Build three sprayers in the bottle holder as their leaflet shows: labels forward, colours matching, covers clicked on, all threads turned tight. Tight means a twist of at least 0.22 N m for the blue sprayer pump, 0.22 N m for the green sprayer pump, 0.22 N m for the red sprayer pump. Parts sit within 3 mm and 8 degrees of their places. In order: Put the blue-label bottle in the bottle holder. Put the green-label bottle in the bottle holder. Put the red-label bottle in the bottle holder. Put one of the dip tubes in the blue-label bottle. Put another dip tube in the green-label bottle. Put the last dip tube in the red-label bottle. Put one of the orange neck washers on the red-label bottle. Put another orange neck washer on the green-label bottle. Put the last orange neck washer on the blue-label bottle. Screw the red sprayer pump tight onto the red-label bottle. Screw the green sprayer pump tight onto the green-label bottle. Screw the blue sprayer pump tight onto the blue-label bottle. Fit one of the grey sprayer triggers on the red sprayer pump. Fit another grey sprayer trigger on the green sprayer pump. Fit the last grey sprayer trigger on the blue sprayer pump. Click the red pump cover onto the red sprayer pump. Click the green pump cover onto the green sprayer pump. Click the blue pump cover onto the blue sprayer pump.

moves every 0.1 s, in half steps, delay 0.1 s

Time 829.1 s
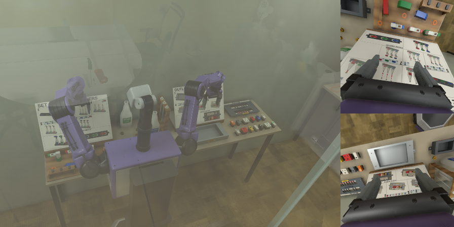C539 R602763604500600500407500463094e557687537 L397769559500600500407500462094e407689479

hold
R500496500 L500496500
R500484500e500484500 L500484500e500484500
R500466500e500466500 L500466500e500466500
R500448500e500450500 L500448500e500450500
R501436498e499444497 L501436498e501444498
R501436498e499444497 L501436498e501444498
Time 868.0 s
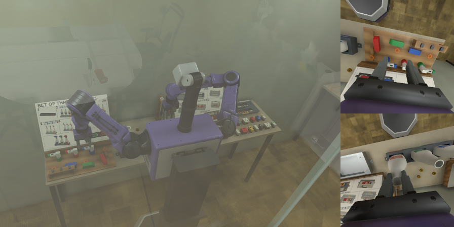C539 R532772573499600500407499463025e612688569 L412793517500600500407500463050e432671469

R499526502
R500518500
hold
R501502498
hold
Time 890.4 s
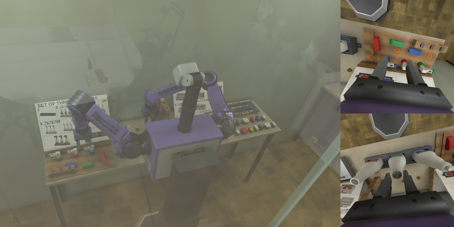C539 R502776561500600500407500463034e580691569 L412793517500600500407500463050e432671469

R519460571504500502500e536496508
R529476608505500503500e543506514
R534492631505500503500e543520518
R537504640508500502500e539530521
R536508641508500502500e533534520
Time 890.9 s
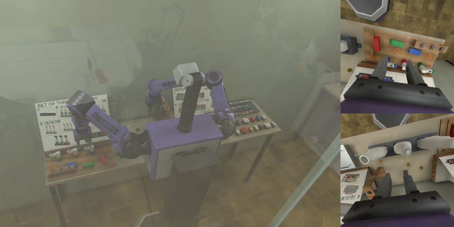C539 R507770580499600503407500463034e588691570 L412793517500600500407500463050e432671469

R536508641508500502500e525534518
R536506641508500502500e518534514
R536506641510500503500e511536513
R536506641509500505500e502538513
R534506636509500505500e494536511
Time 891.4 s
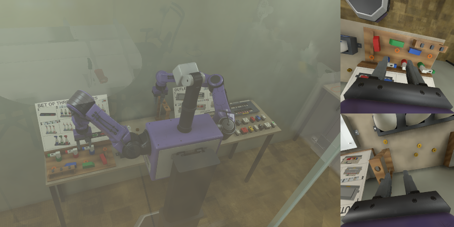C539 R515771611497600508407500462034e593699574 L412793517500600500407500463050e432672469

R533506626e485536508
R524504599508500502500e481530506
R516502572
R506500540
R502500517
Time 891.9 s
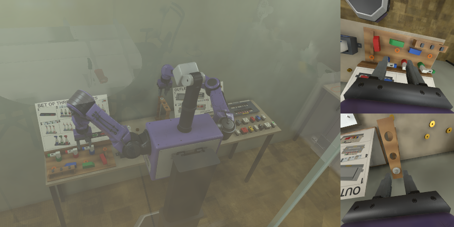C539 R521772634495599512407500462034e590706576 L412793517500600500407500463050e432671469

hold
hold
hold
hold
R498516499
R497534501
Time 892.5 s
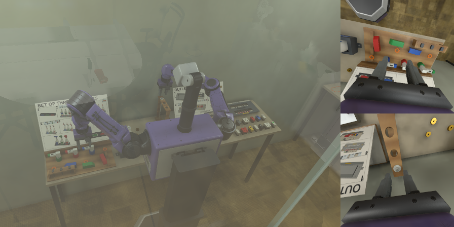C539 R521772635495599513407500462034e589707576 L412793517500600500407500463050e432671469

R497548501
R499546502
R500532500
hold
R501502498
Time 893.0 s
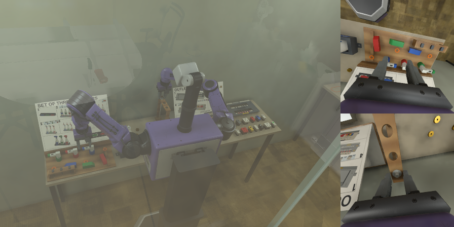C539 R521781635495599513407500463034e588710576 L412793517500600500407500463050e432671469

hold
R502500501500500500496
R500500500
R500500500500500500496
hold
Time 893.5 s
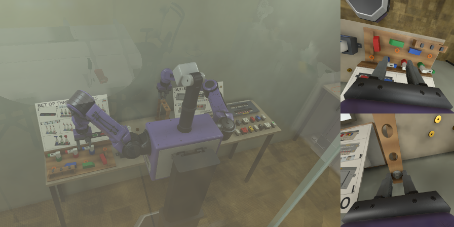C539 R521781635495599513407500462030e588710576 L412793517500600500407500463050e432671469

R500498500500500500496
hold
R500500500500500500496
hold
R500500500500500500496
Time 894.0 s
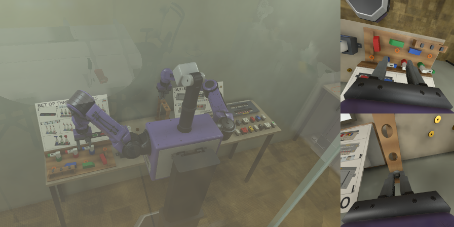C539 R521781635495599513407500462018e588710576 L412793517500600500407500463050e432671469

hold
R500500500500500500496
hold
R502500501500500500497
hold
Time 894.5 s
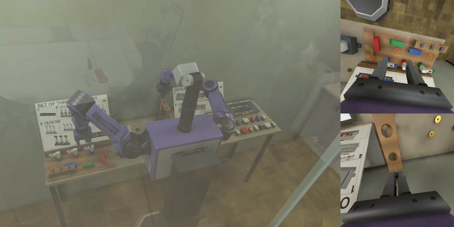C539 R521781635495599513407500462012e588710576 L412793517500600500407500463050e432671469

hold
hold
R501480498
R501456498e507486499
R500416500
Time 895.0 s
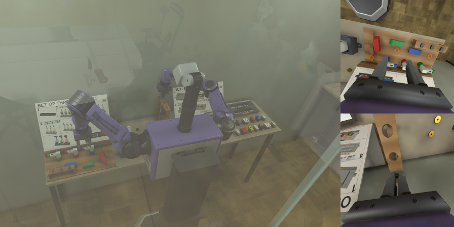C539 R521779635495599513407500462011e588710576 L412793517500600500407500463050e432671469

R500388500
R500366500
R499356497e491446484
R499352497e483450482
R500352500e474456477
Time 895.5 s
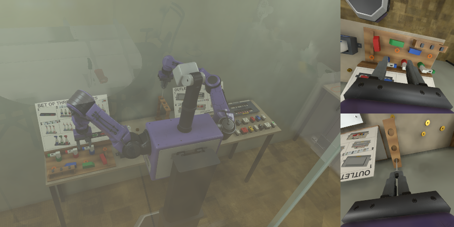C539 R521753635495599513407500462011e589700574 L412793517500600500407500463050e432671470

R502354501
R501356494
R505374469
R510398438
R518444403e586444487
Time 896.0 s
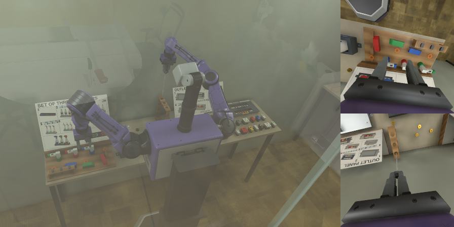C539 R521723632495599513407500462011e582690569 L412793517500600500407500463050e432671469

R526482378e612452489
R530510362e618464486
R530518355e604468478
R528520354e589472473
R526520353e575474470
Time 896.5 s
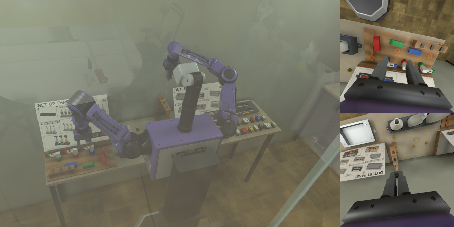C539 R527720606495599514407500463011e603679565 L413793517500600500407500463050e432671469

R527520356e563478470
R525520364e552480471
R522516390e537484477
R515512420e523488483
R508508455
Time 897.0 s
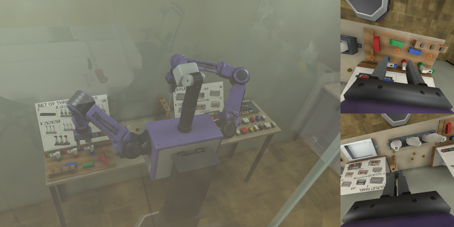C539 R532723577495599514407500462011e617674559 L413793516500600500407500463050e432672469

R502506479
hold
hold
hold
R500514500
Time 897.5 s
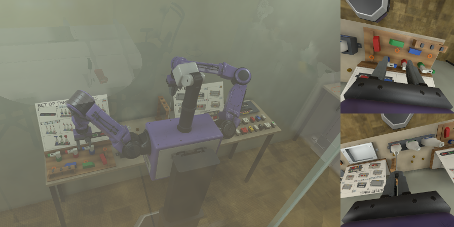C539 R532724573495599513407500463011e619674557 L412793517500600500407500463050e432671469

R500532500
R500558500
R500580500e501528523
R500598500e500536530
R500612500e498542533
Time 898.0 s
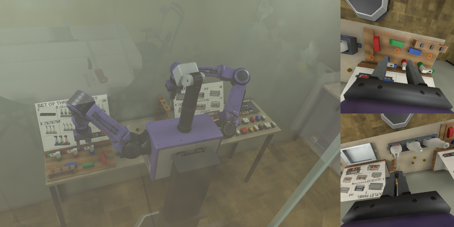C539 R532734573495599513407500463011e619676559 L412793516500600500407500463050e432671469

R500616500e495542531
R500616500e490544531
R501616498e489544530
R501612498e487544529
R501600498e487538525
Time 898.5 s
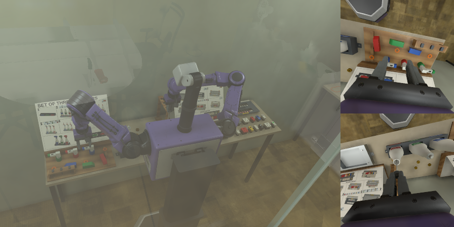C539 R532760573495599513407500463011e617685566 L412793517500600500407500463050e432671469

R500580500e487534520
R500556500e490528515
R500538500
R500526500
R500522500
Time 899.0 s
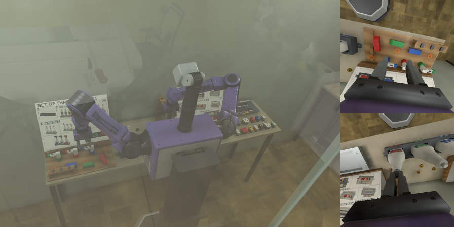C539 R532775573495599512407500463011e614692571 L412793517500600500407500463050e432671469

R500516500
R500508500
hold
hold
R500500500500500500523
hold
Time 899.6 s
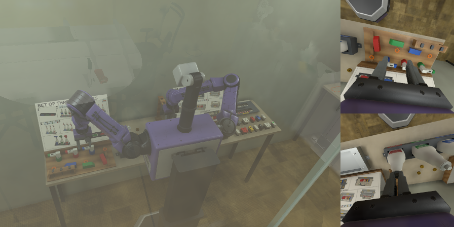C539 R532777573495599513407500463011e614693571 L412793517500600500407500463050e432671469

hold
hold
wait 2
R501480498 L498520504500500500483
R506462501 L496544507
R535450512498500499500 L492582511
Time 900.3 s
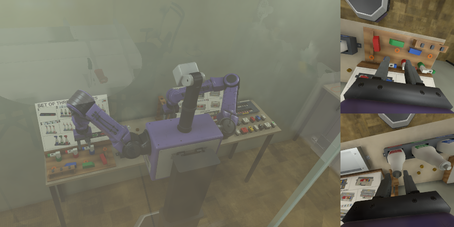C539 R532776573495599513407500463034e614693571 L412795517500600500407500463033e432672470

R567454522496500498500e580500477 L490610515e458574562
R605470533493500496500e612520469 L489628517
R626486540493500496500e625538460 L491626518500500500500
R640498543491500495500e627546449 L493604512
R643502542491500495500e620554441 L497576505
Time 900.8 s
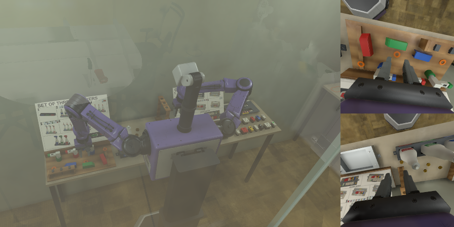C539 R550768579496599509407500462034e631694565 L410819520500600499407500463033e423687483

R641500541491500495500e610558434 L499540502
R639500540491500495500e596562431 L500516500
R635500540491500495500e579560433
R627502538492500494500e564558439
R601502531494500494500 L500500500
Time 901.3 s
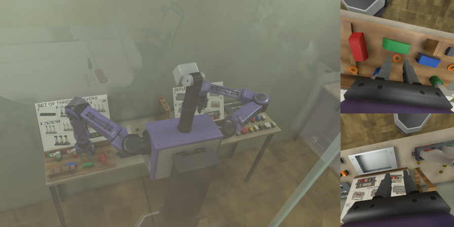C539 R580768588498600503407499462034e655707551 L410827520500600500407500463033e421695488

R572502522496500495500
R541500513
hold
hold
hold
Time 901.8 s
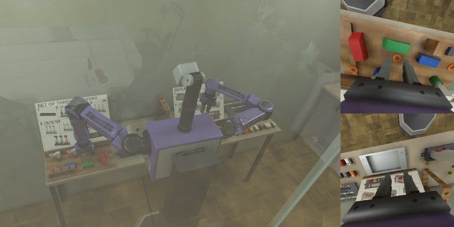C539 R592768592499600500407499462034e662714544 L410827520500600500407500463033e421695488

L500516500
L502530501
L503540499
L502534501
L501522498
hold
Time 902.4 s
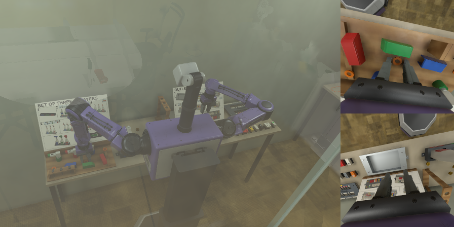C539 R592768592500600500407500462034e662714544 L410832521500600500407500463033e421700491

hold
L500500500500500500497
hold
L500500500500500500497
L500500500
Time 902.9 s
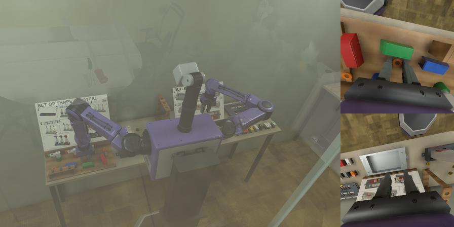C539 R592768592500600500407500462034e662714544 L410833520500600500407500463030e421701491

R500500500 L500500500500500500497
L500500500
L500500500500500500497
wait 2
L500480500500500500496
L502456501500500500508
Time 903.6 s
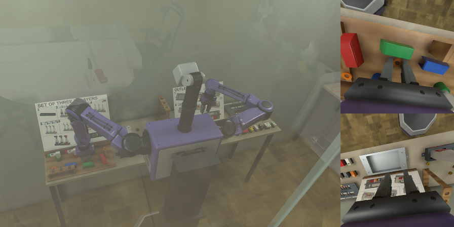C539 R592768592500600500407500462034e662714544 L410834520500600500407500463025e421701491

L511422506
L528400511
L556392523
L581396534e555410500
L599402544
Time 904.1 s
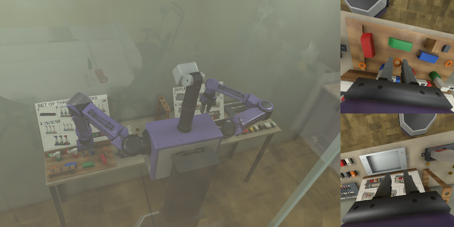C539 R592768592500600500407500462034e662714544 L414818522500600500407500463025e425687488

L605404545
L605404545
L606404543
L605404545e560442484
L605406545e558450481
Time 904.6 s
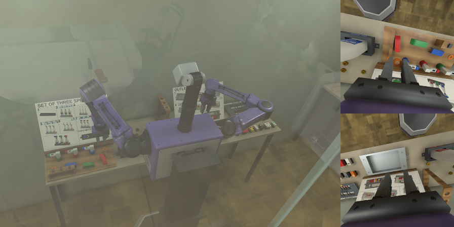C539 R592768592500600500407500462034e661714544 L436796532499600500407499463025e441669489

L606408547e555458482
L611412547e557462487
L616422550e556470501
L624436552e558478515
L629454555
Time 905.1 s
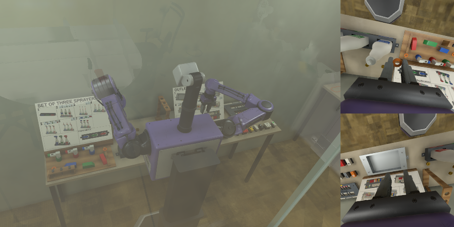C539 R592768592500600500407500462034e661714544 L459776542499600500407499463025e454659486

L635468558
L638482560
L640490561
L641494559
L641494559e571520558
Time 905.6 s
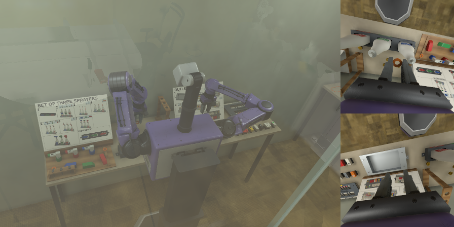C539 R592768592500600500407500462034e662714544 L487769554499600499407499463025e470658495

L641494559e570526555
L641494559
L635494558
L628496552e551542552
L603496541e527542548
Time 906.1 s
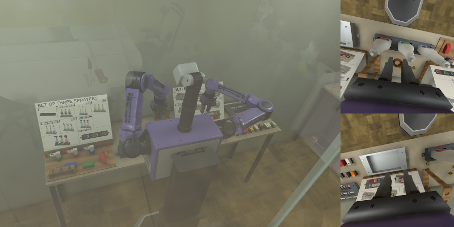C539 R592768592500600500407500462034e662714544 L517768567499600499407499463025e487663507

L574498530e506536540
L538498518e499522522
hold
hold
L503500499
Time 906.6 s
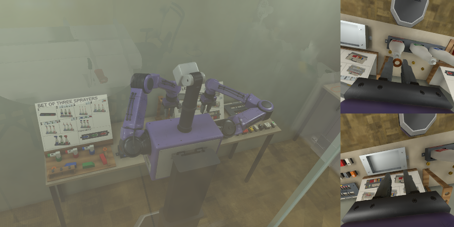C539 R592768592500600500407500462034e662714544 L532767573500600500407500463025e490670514

L503500499
L503502499
L500512500
L499526497
L499538497e495518518
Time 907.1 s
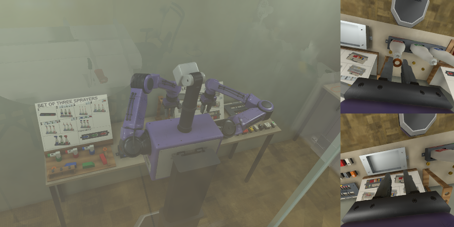C539 R593768592500600500407500462034e662714544 L533768573500600500407500463025e490670515

L501540498e488522523
L500534500e487522520
L499526502
L498520499
L501516498
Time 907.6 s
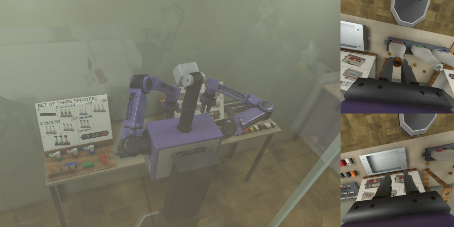C539 R592768592500600500407500462034e662714544 L532776573500600500407500463025e489674518

L501510498
hold
hold
hold
hold
L500500500500500500510
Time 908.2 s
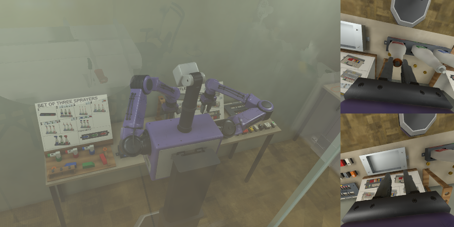C539 R592768592500600500407500462034e662714544 L532778573500600500407500463025e489675519

L500500500500500500508
hold
hold
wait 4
L498478499
L493458496
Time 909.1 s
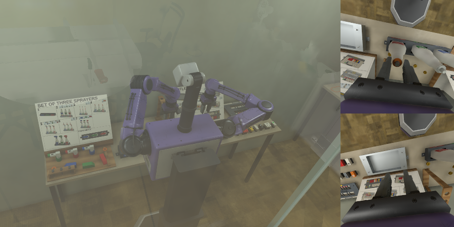C539 R592768592500600500407500462034e662714544 L533778573500600500407500463033e489675519

L459448483
L421458465
L381476451
L363492443e405462445
L354502438e399470442
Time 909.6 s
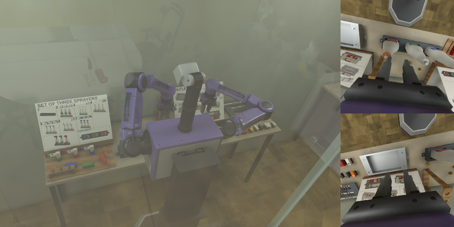C539 R593768592500600500407500462034e662714544 L522769569500600500407500463033e481667512

L354506438e401478439
L356506439e408482431
L357506437e412490426
L355508436e414496423
L355510436e417502422
